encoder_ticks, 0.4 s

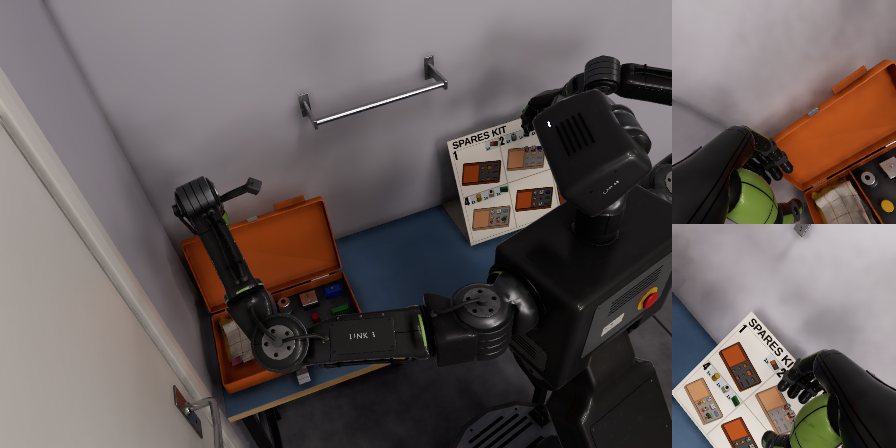R joints 118 85 -94 133 80 -77 48, 393 -302 329, 5 3 -100, 100 5 5, 46, tips 15 17 124, 21 77 125, 4 77 125, -12 78 122, -28 80 109. L joints 91 64 -59 71 82 -85 -7, 548 464 364, -4 3 -100, -98 20 4, 28, tips 15 -25 125, 21 -68 126, 4 -68 125, -13 -69 121, -28 -71 109. Torso joints 455. Base. Camera -315 591 1152, 66 -29 -69, -53 -83 -15
3390,3011,977,3559,2957,1176,2593,46,15,17,124,21,77,125,4,77,125,-12,78,122,-28,80,109,3078,2773,1372,2858,2984,1083,1973,28,15,-25,125,21,-68,126,4,-68,125,-13,-69,121,-28,-71,109,455,0,0,2048

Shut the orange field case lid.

3388,3009,975,3557,2955,1178,2593,46,15,16,124,21,77,125,4,77,125,-12,78,122,-28,80,109,3071,2706,1355,2855,2945,1090,1996,17,16,-32,123,21,-63,125,4,-65,125,-13,-64,121,-28,-67,109,455,0,0,2048
